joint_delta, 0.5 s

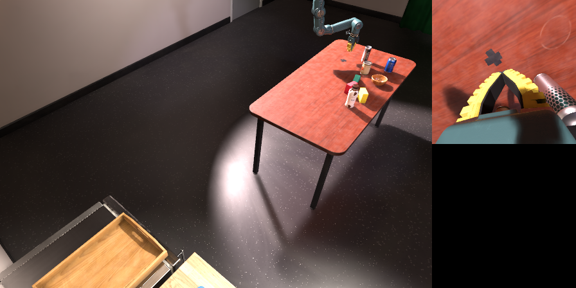R joints 8 8 -6 103 0 -106 61, 343 -113 94, 1 -1 -100, 94 35 1, 0. Torso joints 371. Base. Camera -1434 -2295 1437, 17 70 -69, 97 -26 -2

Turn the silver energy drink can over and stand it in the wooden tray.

R450519501478425529550540 B500500500
